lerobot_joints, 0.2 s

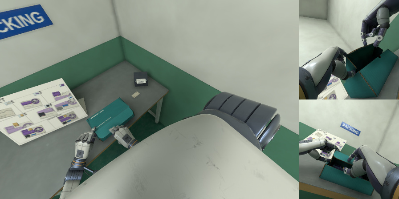R joints -22 14 -46 107 -111 -32 116, 370 26 916, 74 34 -58, 61 3 79, 14, tips 15 27 124, 15 67 125, 6 43 74, -10 41 66, -22 39 59. L joints -9 26 -22 84 -17 54 28, 441 108 903, 68 -68 -29, -8 32 -94, 29, tips 13 -19 124, 15 -83 126, 7 -44 72, -10 -41 64, -22 -39 58. Torso joints 819. Base. Camera 106 -42 1518, 45 -33 -83, -60 -80 0
{"right_j1.pos": -22.1, "right_j2.pos": 13.6, "right_j3.pos": -45.8, "right_j4.pos": 107.3, "right_j5.pos": -110.7, "right_j6.pos": -32.4, "right_j7.pos": 116.3, "right_grip.pos": 14, "right_thumb_x.pos": 15.1, "right_thumb_y.pos": 26.5, "right_thumb_z.pos": 124.2, "right_index_x.pos": 14.8, "right_index_y.pos": 66.9, "right_index_z.pos": 125.1, "right_middle_x.pos": 6.4, "right_middle_y.pos": 43.5, "right_middle_z.pos": 74.1, "right_ring_x.pos": -9.9, "right_ring_y.pos": 40.6, "right_ring_z.pos": 65.8, "right_little_x.pos": -21.5, "right_little_y.pos": 38.8, "right_little_z.pos": 59.4, "left_j1.pos": -9.3, "left_j2.pos": 25.7, "left_j3.pos": -21.9, "left_j4.pos": 83.6, "left_j5.pos": -17.4, "left_j6.pos": 54.1, "left_j7.pos": 27.9, "left_grip.pos": 30, "left_thumb_x.pos": 13.5, "left_thumb_y.pos": -19.3, "left_thumb_z.pos": 124.0, "left_index_x.pos": 14.7, "left_index_y.pos": -82.7, "left_index_z.pos": 125.5, "left_middle_x.pos": 6.6, "left_middle_y.pos": -43.7, "left_middle_z.pos": 72.3, "left_ring_x.pos": -10.0, "left_ring_y.pos": -40.7, "left_ring_z.pos": 64.3, "left_little_x.pos": -21.5, "left_little_y.pos": -39.1, "left_little_z.pos": 58.4, "t1.pos": 818.5, "forward.pos": 0.0, "left.pos": 0.0, "turn_left.pos": 0.0}

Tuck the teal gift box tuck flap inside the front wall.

{"right_j1.pos": -19.3, "right_j2.pos": 13.6, "right_j3.pos": -46.5, "right_j4.pos": 103.8, "right_j5.pos": -111.4, "right_j6.pos": -33.4, "right_j7.pos": 119.4, "right_grip.pos": 14, "right_thumb_x.pos": 15.1, "right_thumb_y.pos": 26.0, "right_thumb_z.pos": 124.2, "right_index_x.pos": 14.9, "right_index_y.pos": 66.1, "right_index_z.pos": 124.9, "right_middle_x.pos": 6.3, "right_middle_y.pos": 43.2, "right_middle_z.pos": 73.4, "right_ring_x.pos": -10.0, "right_ring_y.pos": 40.3, "right_ring_z.pos": 65.4, "right_little_x.pos": -21.3, "right_little_y.pos": 38.8, "right_little_z.pos": 59.5, "left_j1.pos": -9.1, "left_j2.pos": 25.6, "left_j3.pos": -22.0, "left_j4.pos": 83.3, "left_j5.pos": -17.4, "left_j6.pos": 54.0, "left_j7.pos": 28.0, "left_grip.pos": 34, "left_thumb_x.pos": 15.4, "left_thumb_y.pos": -15.3, "left_thumb_z.pos": 124.9, "left_index_x.pos": 14.8, "left_index_y.pos": -81.2, "left_index_z.pos": 125.5, "left_middle_x.pos": 6.6, "left_middle_y.pos": -43.7, "left_middle_z.pos": 71.7, "left_ring_x.pos": -10.0, "left_ring_y.pos": -40.8, "left_ring_z.pos": 64.2, "left_little_x.pos": -20.7, "left_little_y.pos": -38.9, "left_little_z.pos": 57.7, "t1.pos": 818.4, "forward.pos": 0.0, "left.pos": 0.1, "turn_left.pos": 0.0}
